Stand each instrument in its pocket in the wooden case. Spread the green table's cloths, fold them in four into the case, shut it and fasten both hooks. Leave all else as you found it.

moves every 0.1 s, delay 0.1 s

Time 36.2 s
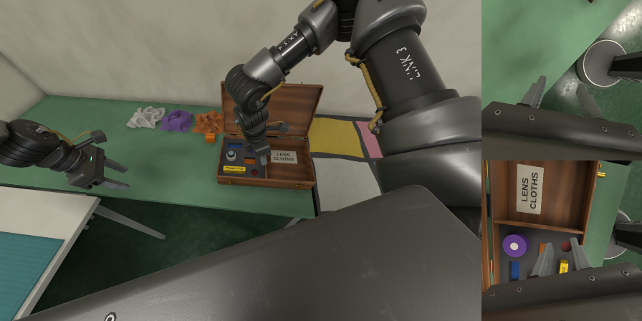C556 R518618336523597500530493405032e549511345 L406609311531594514541500409056e348521256

R541496503497485507500
R538498503498484505500
R535498503499483504500
R534498503499483503500
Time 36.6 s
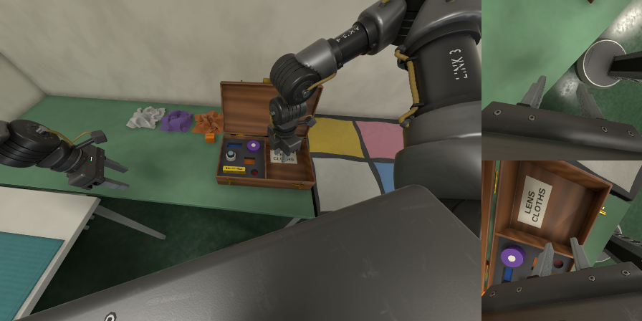C556 R535617337512599500551494414032e576514344 L406609311531594514541500409056e348521256

R534499503499483503500
R535500503499483503500e551515483
R536499503499483503500e551516479
R536499503499483503500
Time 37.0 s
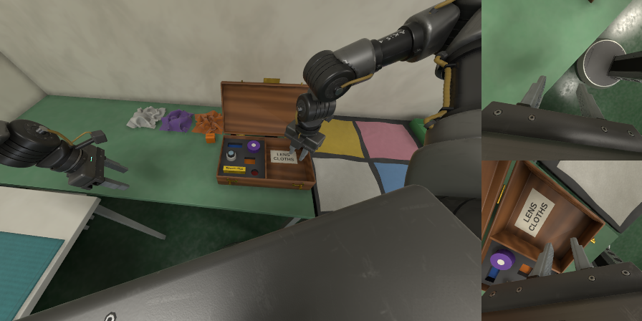C556 R549616338506600501571496429032e598517337 L406609311531594514541500409056e348521256

R534499503499483503500
R530499503500485502500
R526499502500487502500
R519499502500490502500
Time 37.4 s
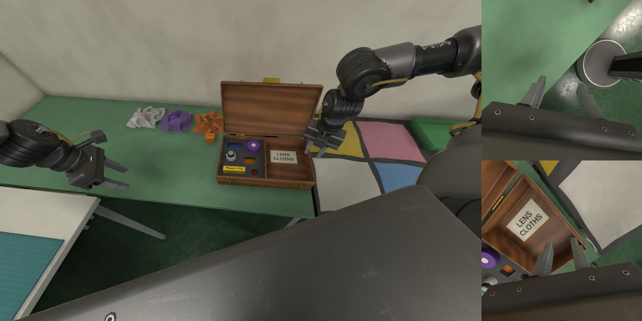C556 R564616340502600500586499448032e616523326 L406609311531594514541500409056e348521256

R513500501499493501500
R507500501
R502500500
hold
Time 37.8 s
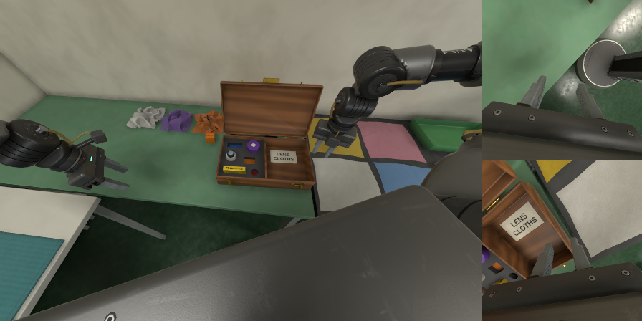C556 R570616340500600500591500458032e623526321 L406609311531594514541500409056e348521256

hold
B501500499
B506500491
B514500475
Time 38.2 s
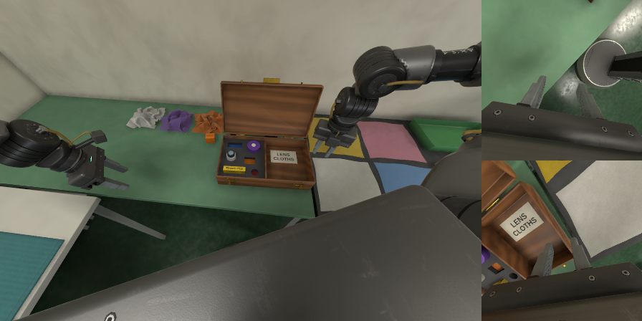C556 R570616340500600500591500458032e623525321 L406609311531594514541500409056e348521256

R501501502 B524499458
L501501504 B532498445
R502502503 L502501504 B537498438
L502500502 B538498437
